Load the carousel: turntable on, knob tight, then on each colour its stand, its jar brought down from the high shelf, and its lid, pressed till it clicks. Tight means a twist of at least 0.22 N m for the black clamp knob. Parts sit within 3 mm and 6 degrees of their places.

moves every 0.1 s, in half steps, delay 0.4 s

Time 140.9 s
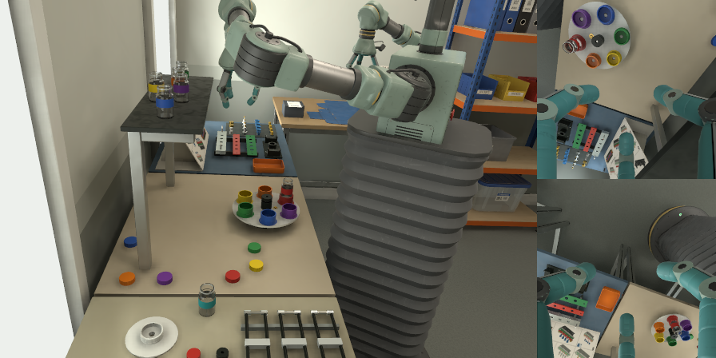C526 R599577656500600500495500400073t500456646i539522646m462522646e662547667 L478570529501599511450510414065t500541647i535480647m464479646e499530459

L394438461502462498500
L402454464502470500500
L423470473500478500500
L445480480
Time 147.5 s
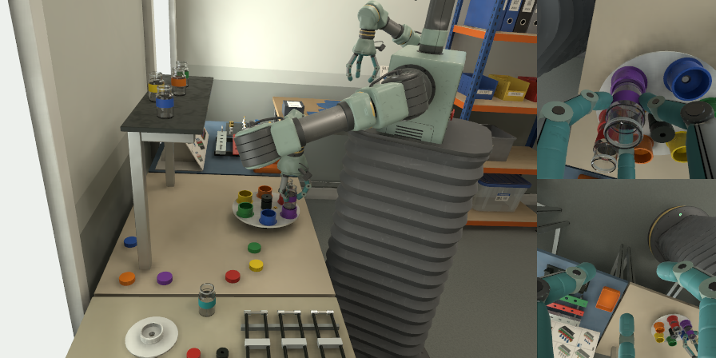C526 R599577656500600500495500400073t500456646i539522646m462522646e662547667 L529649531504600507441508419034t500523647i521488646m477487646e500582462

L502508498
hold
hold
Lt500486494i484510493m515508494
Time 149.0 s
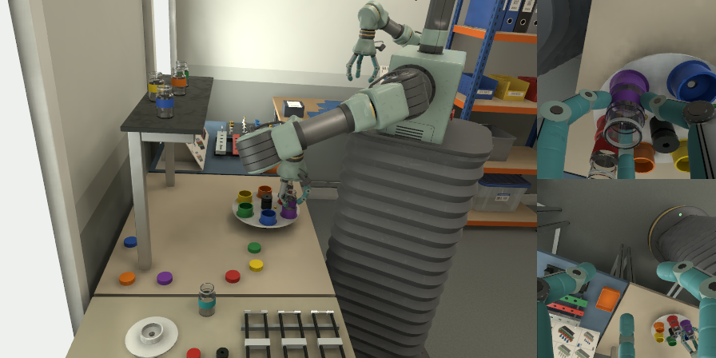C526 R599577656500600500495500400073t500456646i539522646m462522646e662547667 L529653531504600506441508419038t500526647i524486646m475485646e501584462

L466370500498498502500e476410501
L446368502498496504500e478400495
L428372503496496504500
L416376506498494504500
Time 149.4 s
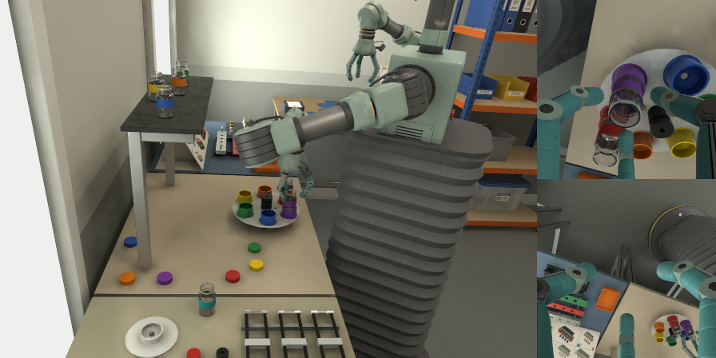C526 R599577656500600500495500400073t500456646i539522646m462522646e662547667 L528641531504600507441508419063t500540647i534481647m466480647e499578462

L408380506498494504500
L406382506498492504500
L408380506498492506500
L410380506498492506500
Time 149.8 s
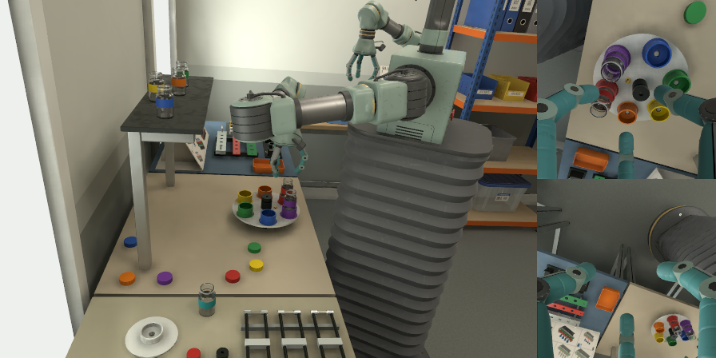C526 R599577656500600500495500400073t500456646i539522646m462522646e662547667 L517621532502600506443506418066t500541647i535480646m465479647e496562462

L412378506498494506500
L412378506498494506500
L412378506500494506500
L408380506500492506500
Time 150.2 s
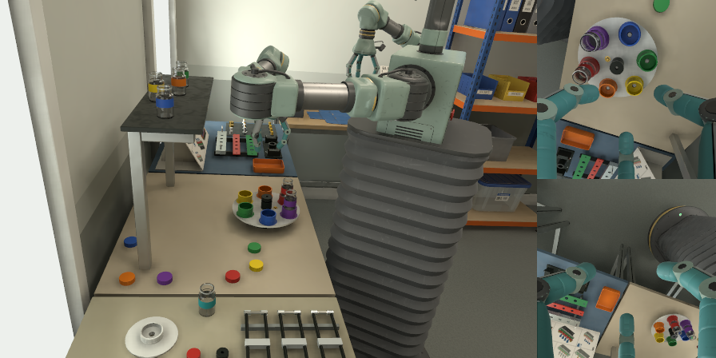C526 R599577656500600500495500400073t500456646i539522646m462522646e662547667 L502602533499600505447503416066t500541647i535480646m465479647e496548461

L404384504500492506500
L398388503500494506500
L392394501500494508500
L388402499502494508500
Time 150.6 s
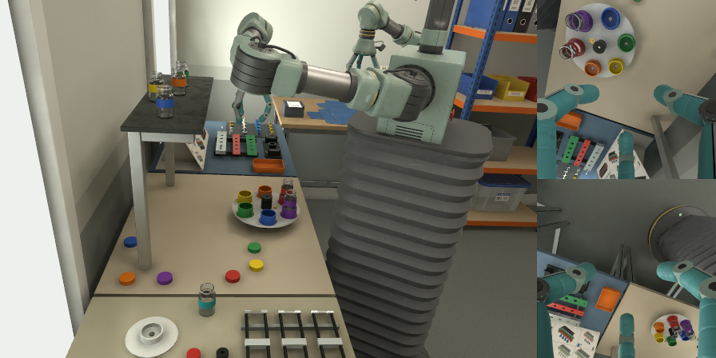C526 R599577656500600500495500400073t500456646i539522646m462522646e662547667 L487582535496600504450502414066t500541647i535480646m465479647e497535463

L382410497502494508500
L378418497502494506500
L380432495
L390444495500496506500
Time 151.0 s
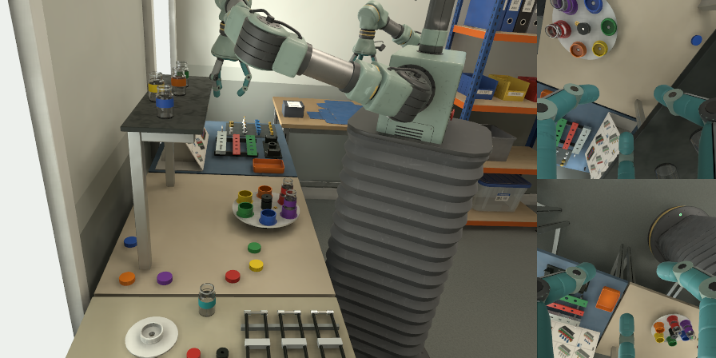C526 R599577656500600500495500400073t500456646i539522646m462522646e662547667 L469565536493600504453500412066t500541647i535480646m465479647e499523469

L412460494
L438474493
L466486494500498504500
hold
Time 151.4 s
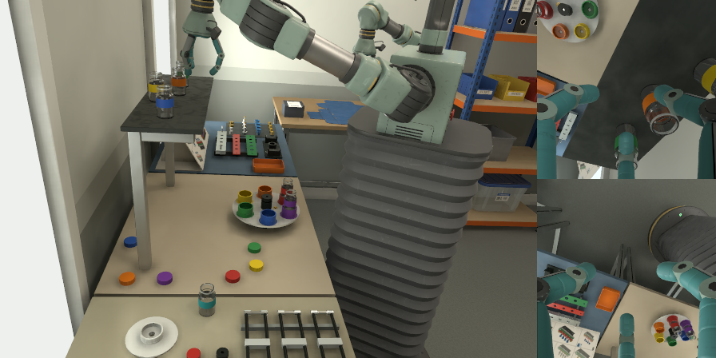C526 R599577656500600500495500400073t500456646i539522646m462522646e662547667 L450553536491599505455501411066t500541647i535480646m465479647e500515483

hold
hold
hold
hold
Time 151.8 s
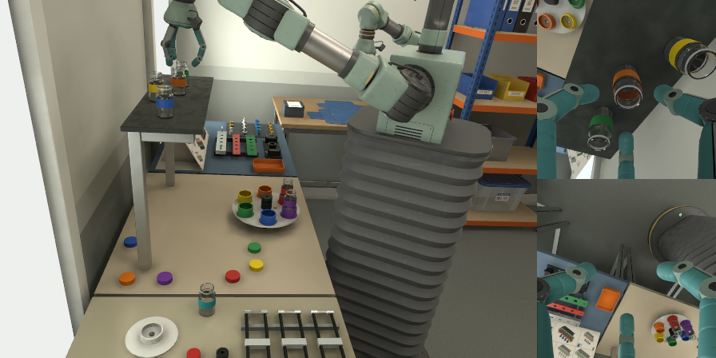C526 R599577657500600500495500400073t500456646i539522646m462522646e662547667 L441550535489599505456500410066t500541647i535480646m465479647e502514492

hold
hold
L504500496
hold
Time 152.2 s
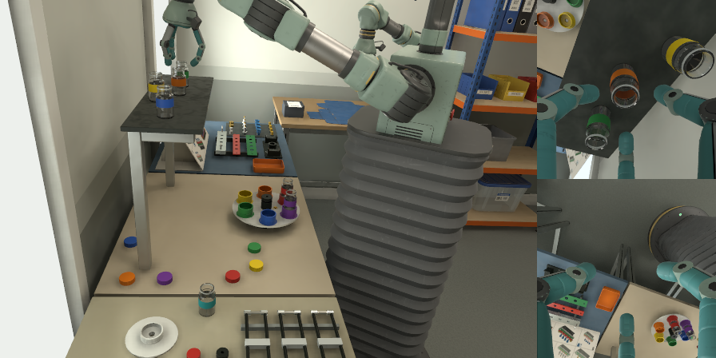C526 R599577656500600500495500400073t500456646i539522646m462522646e662547667 L441550535489599505456500410066t500541647i535480646m465479647e501514492

L504500496
L504500496
hold
hold
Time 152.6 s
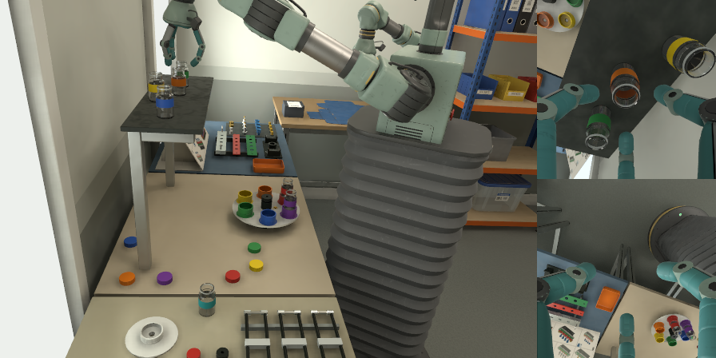C526 R599577656500600500495500400073t500456646i539522646m462522646e662547667 L441550535489599505456499410066t500541647i535480646m465479647e501514492

L504510494502500500500t500496500i496502500m504502500
L504524494t500495500m504503500
L504538492t500495500i496502500m504503500
L502544494t500495500i496502500m504503500
L502544496t500495500i496502500m505503500
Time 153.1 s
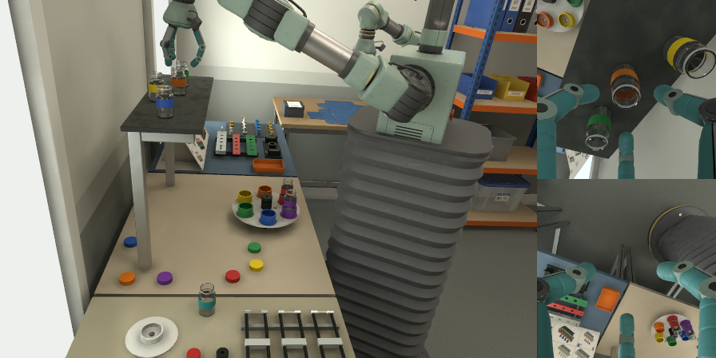C526 R599577656500600500495500400073t500456646i539522646m462522646e662547667 L441551535489599505456500410063t500539647i534480647m466480647e501514491

L502542496t500495500i496502500
L504534498t500495500i496502500m505503500
L504526496t500495500i496502500m505503500
L504518496t500495500i496502500m505503500
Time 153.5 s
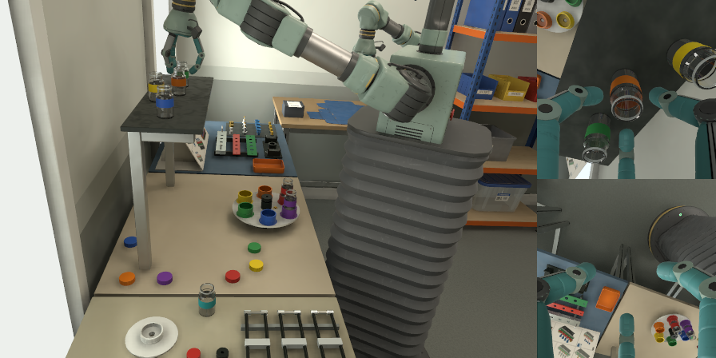C526 R599577656500600500495500400073t500456646i539522646m462522646e662547667 L441557535489599505456500410052t500534647i530483646m470483647e499518487

L502510496t500495500i496502500m505503500
Lt500495500i496503500m505503500
Lt500499500i496503500m502501500
Lt500495498i493504498m508504497
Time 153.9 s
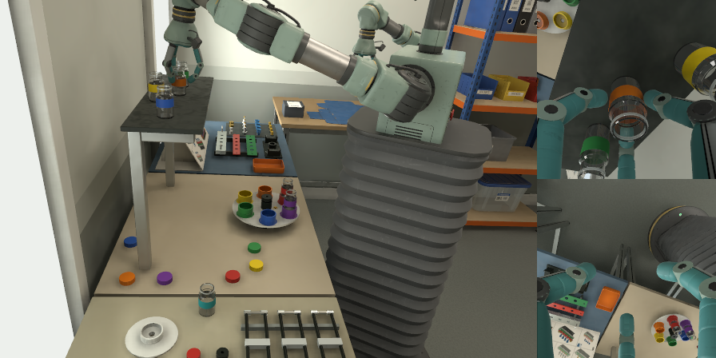C526 R599577656500600500495500400073t500456646i539522646m462522646e662547667 L441562535489599506456500410041t500528647i526485646m476486647e498521484

L504496498t500488495i486508493m515509492
L514486499t500483492i480512489m521512488
L530472503
L565466511t500484493m519511490
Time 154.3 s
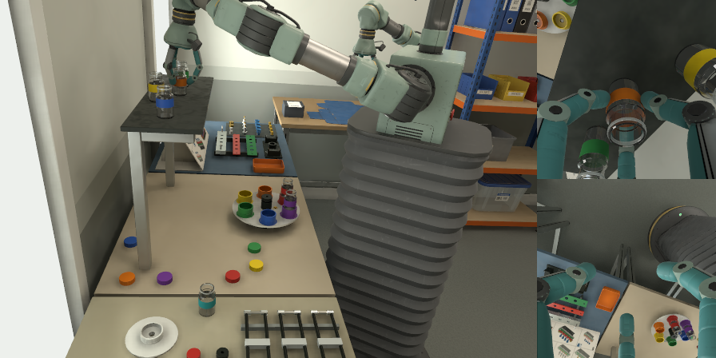C526 R599577656500600500495500400073t500456646i539522646m462522646e662547667 L441563535489599506456500410036t500526647i524486647m478487647e498522484

L599470518500500498500
L627488526i480510490
L639506530
L638534532
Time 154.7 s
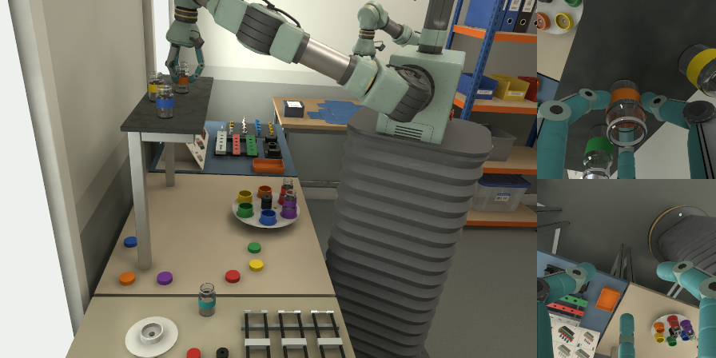C526 R599577656500600500495500400073t500456646i539522646m462522646e662547667 L445560536489599506456500410033t500524646i523487646m480488646e499520483

L628560532500500496500
L608588533
L592608532
L573624529
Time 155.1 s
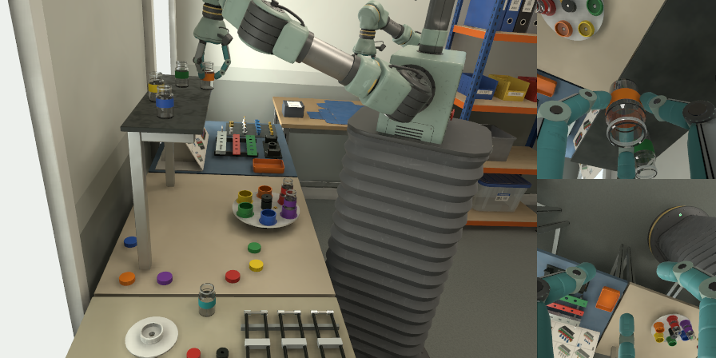C526 R599577656500600500495500400073t500456646i539522646m462522646e662547667 L469561542489599505456500410033t500524646i523487646m479488646e499520475

L561632525
L553636522
L549638522
L549638522502500500500
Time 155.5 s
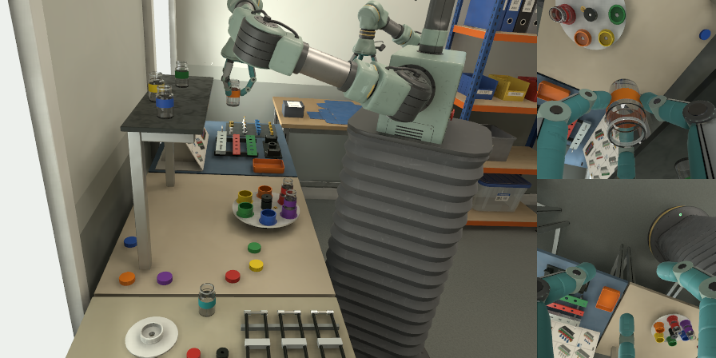C526 R599577656500600500495500400073t500456646i539522646m462522646e662547667 L482576547490599505456500410033t500524646i523487646m479488646e496530475

L553636524
L557634525
L561632525m518512490
L563632525
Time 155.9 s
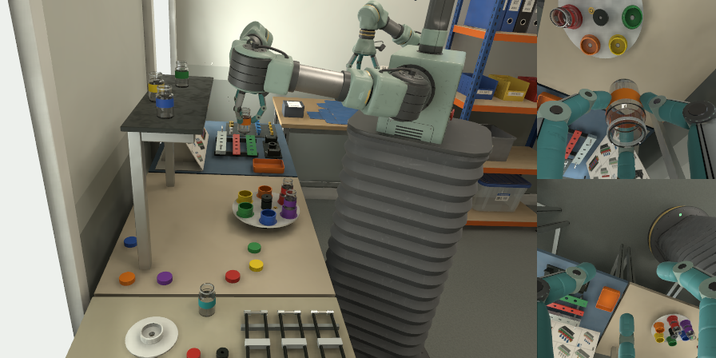C526 R599577656500600500495500400073t500456646i539522646m462522646e662547667 L490599551490599505456500410033t500524646i523487646m479488646e493545478

L565628525502500502500
L561622521
L553608520
L541584514
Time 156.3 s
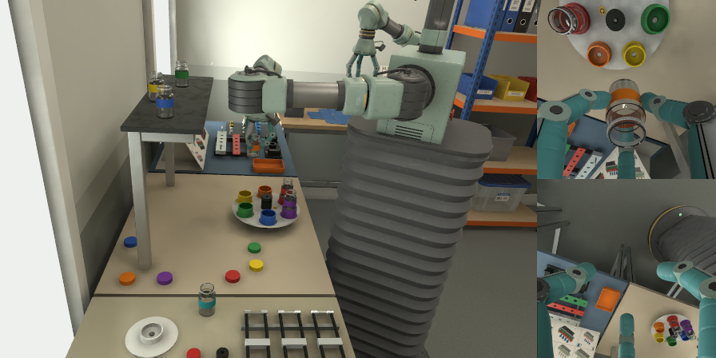C526 R599577656500600500495500400073t500456646i539522646m462522646e662547667 L499621556490599505456500410033t500524646i523487646m479488646e493560484

L528558509
L516532503
L508514500
hold
